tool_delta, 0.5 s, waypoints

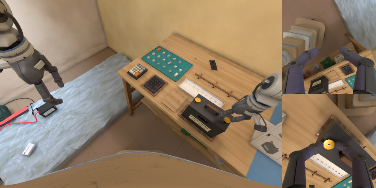R 376 497 187, 0 100 0, -100 0 10, 25, tips 0 -21 146, 0 20 147. L -261 321 213, 0 100 0, -26 0 97, 47, tips 0 32 146, 0 -32 147. Base. Head 0 57. Camera 644, 0 84 54, 100 0 0

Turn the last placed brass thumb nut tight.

R501501496500500377506t500498500i500502500 L500500500500500500499t500500500i500500500 B500500500
